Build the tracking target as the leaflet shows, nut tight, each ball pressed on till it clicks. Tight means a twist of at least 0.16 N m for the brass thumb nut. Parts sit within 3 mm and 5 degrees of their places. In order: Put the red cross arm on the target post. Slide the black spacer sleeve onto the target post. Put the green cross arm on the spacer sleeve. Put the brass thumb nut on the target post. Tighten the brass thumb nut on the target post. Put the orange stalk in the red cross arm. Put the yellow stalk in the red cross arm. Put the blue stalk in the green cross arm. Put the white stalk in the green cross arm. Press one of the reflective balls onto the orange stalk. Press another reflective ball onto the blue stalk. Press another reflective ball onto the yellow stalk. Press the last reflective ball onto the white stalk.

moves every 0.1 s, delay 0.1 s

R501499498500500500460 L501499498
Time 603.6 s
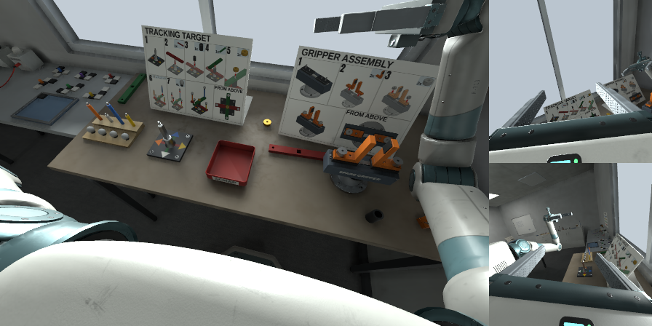C557 R532537347400507500503537593128e611598295 L399512348563507577577502436128e348591294

R506499500501502499460
R513500502502505497460
R524500505503510494460
R534500507504513490466
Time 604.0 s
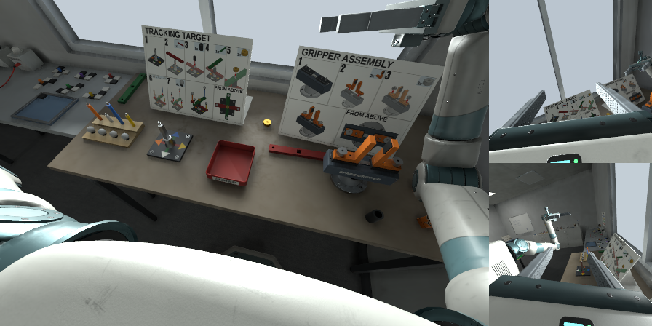C557 R536537348401510505509535593059e614597293 L399512348563507577577502436128e348591294

R541500509504516488500
R546500511504518487500
R548500512503518487500
R550500512502518486500
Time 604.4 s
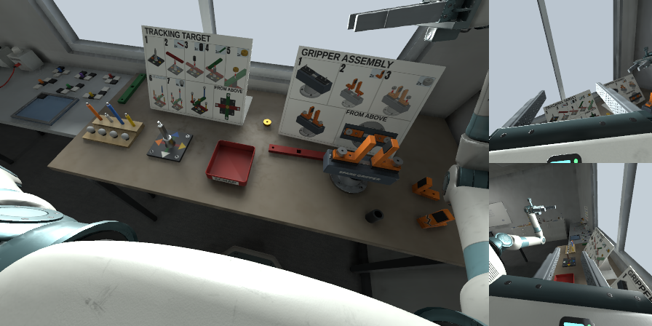C557 R550538352406523525531529591054e626590287 L399512348563507577577502436128e348591294

R552500511501519486500
R553501510500519486500e529476478
R555501508500519486500e526478478
R556502507499518486500
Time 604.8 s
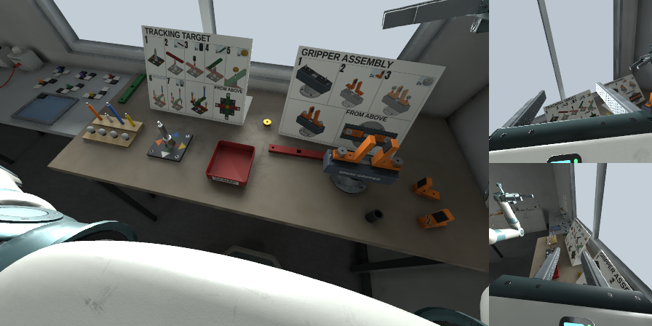C557 R568538356419538544554521582054e636582279 L399512348563507577577502436128e348591294

R558502506498519486500
R560504505497519486500
R561505504496519486500
R563506503496519487500
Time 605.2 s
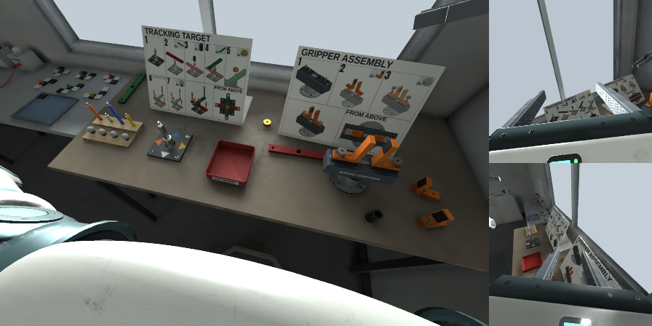C557 R587540358437551558573513567054e644574271 L399512348563507577577502436128e348591294

R564507503495519487500
R566509504494519487500
R565509505493518488500
R562509505493517489500 L500499499
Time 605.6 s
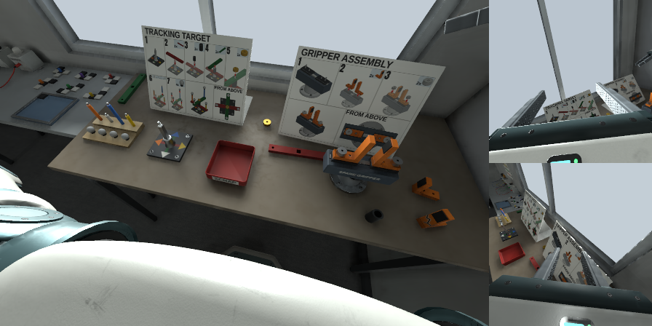C557 R609543359459563566587506549054e649567264 L399512348563507577577502436128e348591294

R553508505494514491500
R541505503495511493500
R527503502497507495500
R514500500
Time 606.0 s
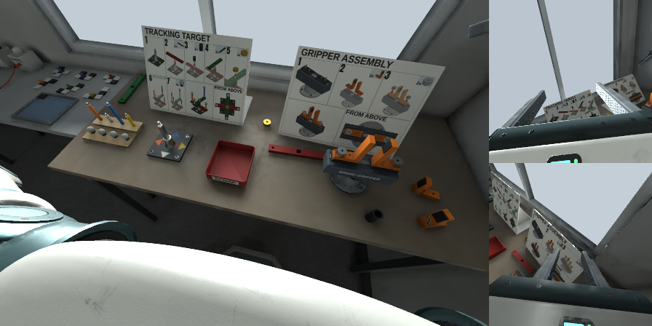C557 R624545361473570566593501537054e650562262 L398512348563507577577502436128e348591294

hold
hold
R500499499500501500500
hold
hold
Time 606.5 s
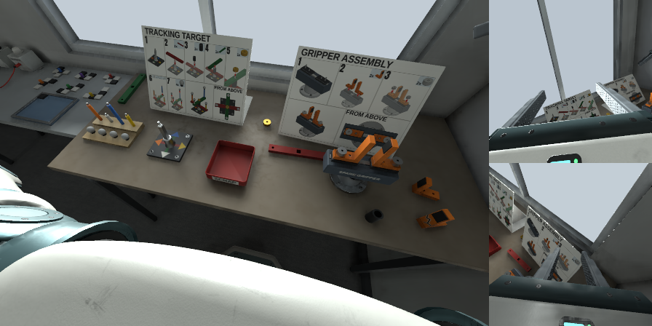C557 R626545361475571566594500535054e650562262 L398512348563507577577502436128e348591294

B499501500
B494506500
B486515500
B476525500
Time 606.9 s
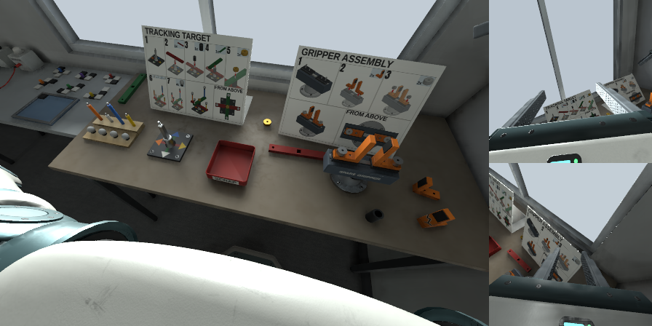C557 R625546361475571566594501535054e648562260 L398512348563508577577502436128e345591292

B468533500
B461539500
B458543500
B457544500
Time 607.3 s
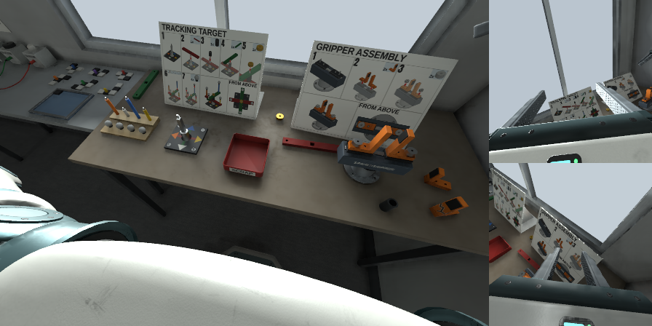C557 R625545360475571566594500535054e647562260 L398512347563507577577502436128e345591292

B459542500
B463538500
B469532500
B477524500
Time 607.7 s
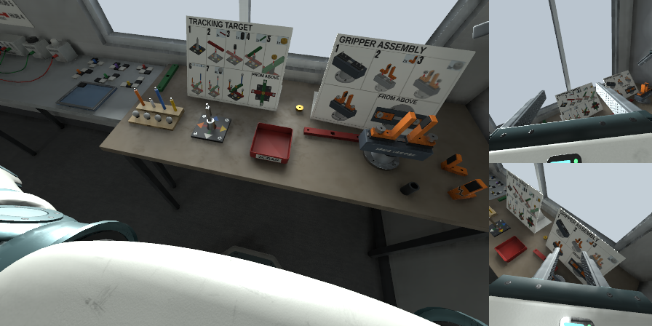C557 R626545361475571566594500535054e649562261 L399512348563507577577502436128e347591293

B486514500
R504502500
hold
hold
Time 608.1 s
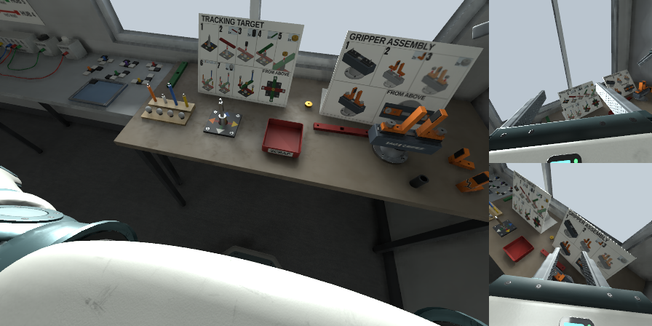C557 R626545361476571566594500535054e651562262 L399512348564507577577502436128e349591294

hold
hold
hold
hold
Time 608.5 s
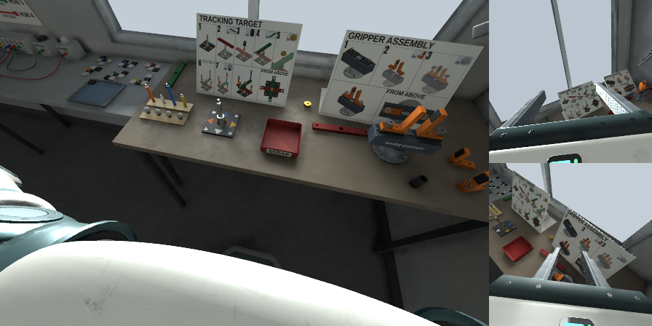C557 R625545361475571566594500535054e651562262 L398512348563507577577502436128e348591294

hold
hold
hold
hold
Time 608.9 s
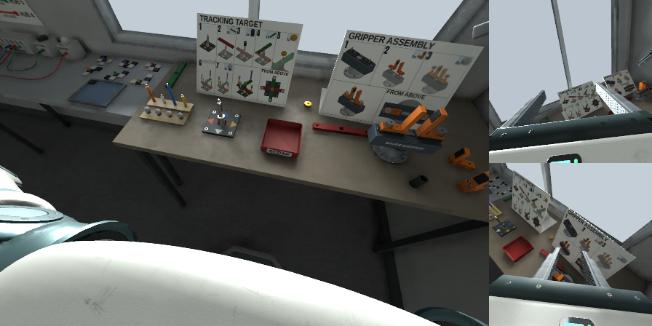C557 R626545361475571566594500535054e650562262 L398512348563507577577502436128e348591294

L511505500499502501460
L523512503497505502460
L539521508496509504460
L549527511495511505464
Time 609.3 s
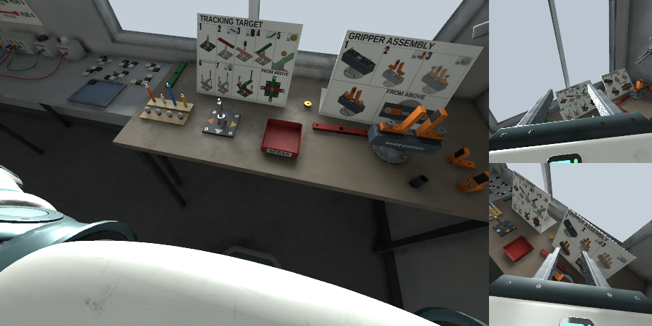C557 R626545361475571566594500535054e650562262 L405515349567510574574502433073e349592294

L556531513494513505500
L558533514494513506500
L559534514494513506500
L559534515495513506500
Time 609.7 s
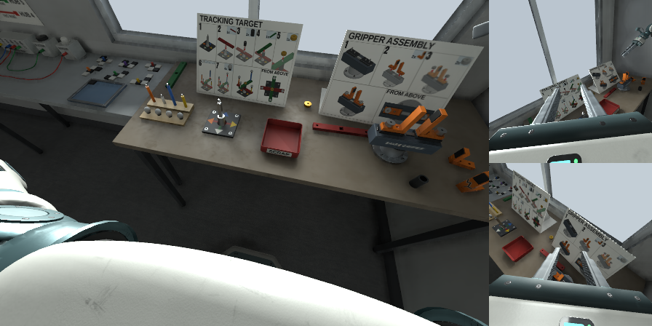C557 R626545361475571566594500535054e650562262 L422525354575519564565502424052e350592295

L559535514495513506500
L559535514496513506500
L559535512496512506500e509493521
L559535511496512506500e513494526
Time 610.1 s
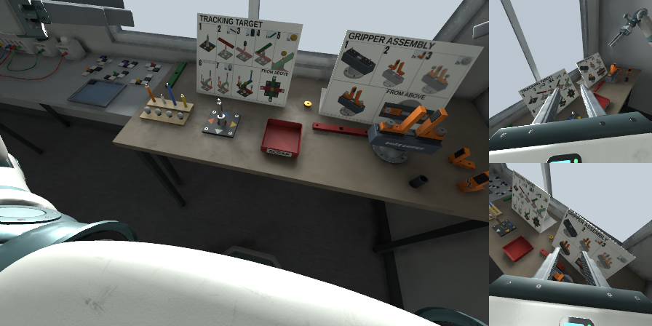C557 R626545361475571566594500535054e650562262 L444538359582529549551502414052e351590300

L559535509496512507500e519497532
L559534508497512507500
L559534506497511507500
L560534505497511506500
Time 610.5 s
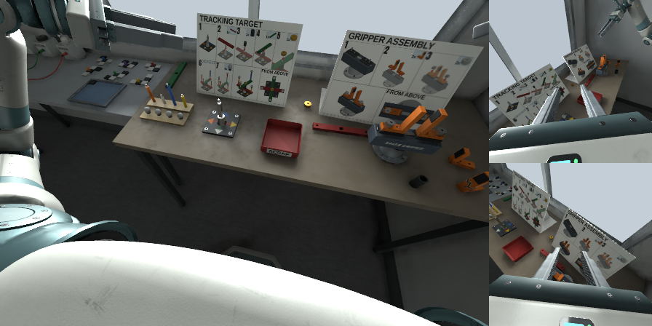C557 R625545361475571566594500535054e650562262 L464551362585538536538501408052e359589311

L560534504498511506500
L560533503498511506500
L560533502498510506500
L560532501498510507500
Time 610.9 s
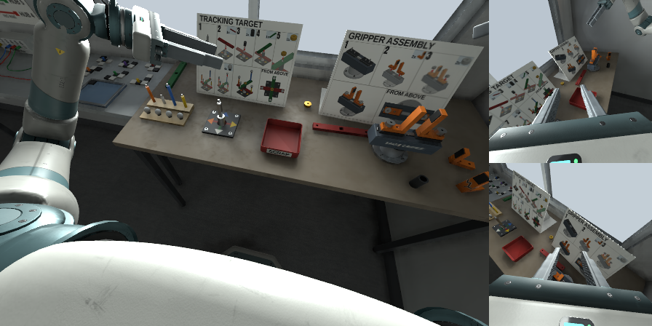C557 R625545361475571566594500535054e650562261 L484562363586545524526501403052e373594324

L560532501499510507500
L561531501499510506500
L561531502499509506500
L561531503499509506500e558512524
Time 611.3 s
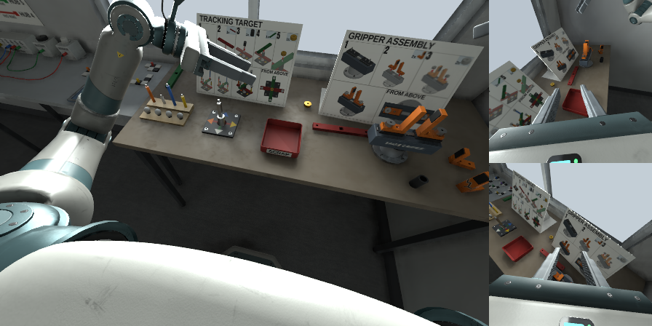C557 R625545361475571566594500535054e650562261 L505574364585552513515500401052e390597333

L560530504500509506500e558510521
L560531504500509506500
L559530506500508506500
L559530507500508505500
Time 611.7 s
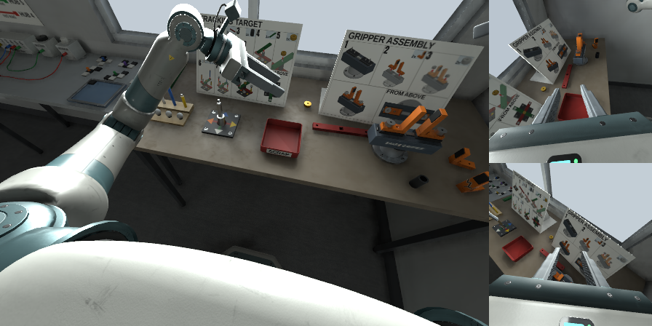C557 R625545361475571566594500535054e650562261 L525584365582558503504500400052e410600340

L559530508500508505500
L559530510500508505500
L558530511501507505500
L558531512501507505500
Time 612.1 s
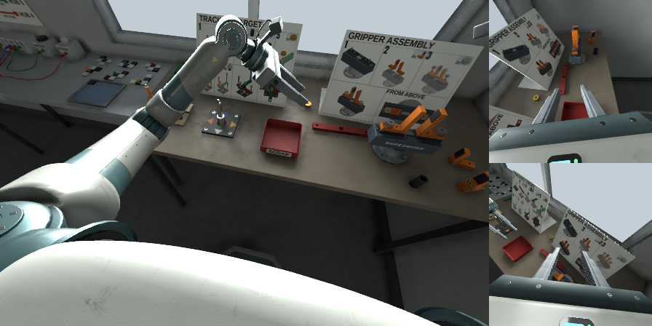C557 R625545361475571566594500535054e650562261 L546595368578563495494500400052e428599343

L557531512501506505500
L557532513501506504500
L555533513501506504500e560493499
L554534513501506504500
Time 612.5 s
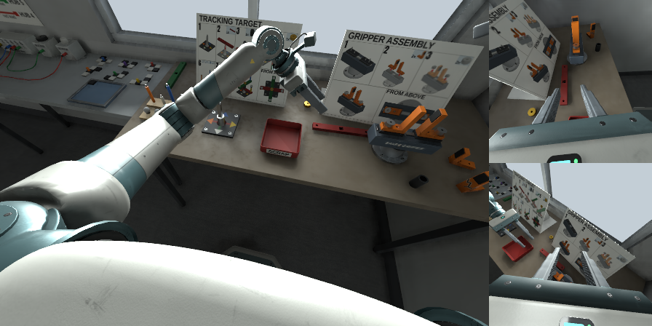C557 R625545360475571566594500535054e650562261 L565606372574567489485499401052e447597344

L550535511501506504500
L545534510502505503500
L534530506501503502500
L523524503501502502500
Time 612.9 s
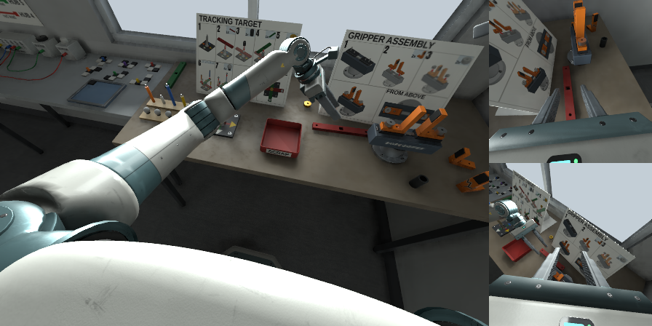C557 R625545360475571566594500535054e649562261 L581618375570570484478499402052e464594342

L511513501
L504506500
L500501500
hold
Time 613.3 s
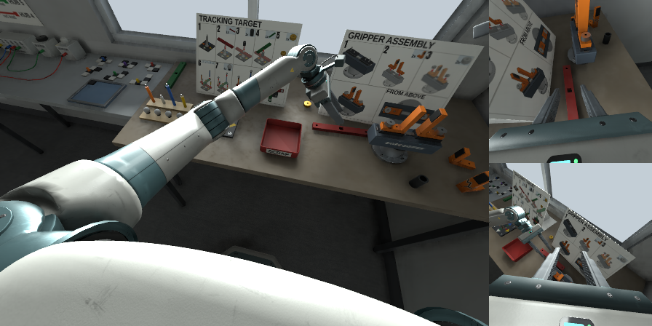C557 R625545360475571566594500535054e650562261 L584622375569571484477499403052e468593341

hold
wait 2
L498498498
L498497498
hold
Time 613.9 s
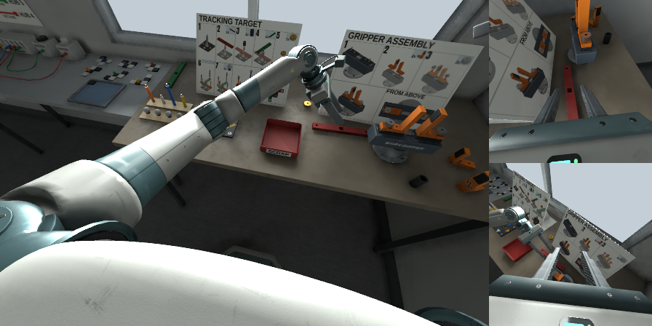C557 R625545360475571566594500535054e650562261 L584622375569571484478500403052e468593341

hold
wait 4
L503506499
L507514499
L513523498500499500500
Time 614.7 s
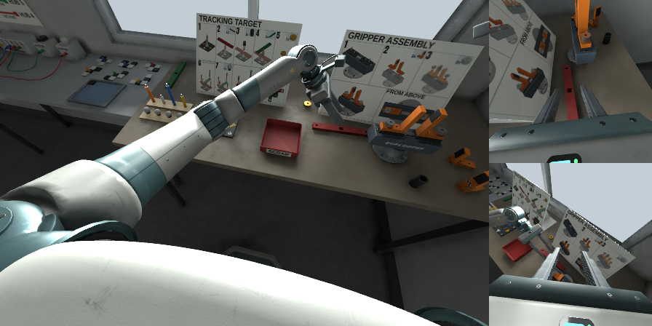C557 R625545360475571566594500535054e650562261 L585623375569571484478500403052e469594341

L515527498
L515526498
L513523498
L511519497
